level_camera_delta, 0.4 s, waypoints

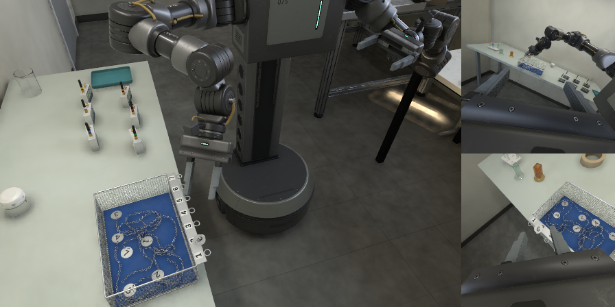R -67 561 465, -16 71 -68, -97 0 23, 46. L 414 429 851, -84 7 -54, -55 -10 83, 110. Camera 1534, 0 69 72, 100 0 0

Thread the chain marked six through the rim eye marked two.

R501495503500499500500 L500500500500500500500
